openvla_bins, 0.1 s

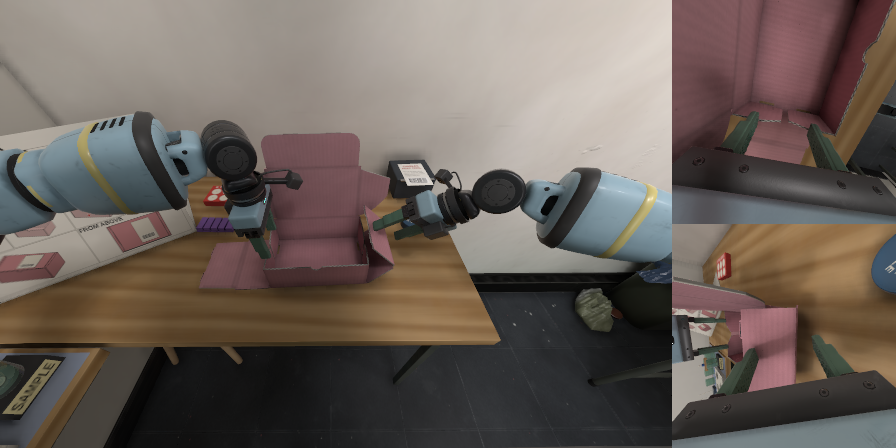R 120 14 499, -71 33 62, 70 27 66, 75. L -148 32 487, 6 69 73, 5 72 -69, 68. Base. Head -1 46. Camera 456, 0 -70 -72

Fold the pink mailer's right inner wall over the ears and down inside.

117 131 126 136 128 128 173 128 128 128 128 128 128 160 128 128 128 128 128
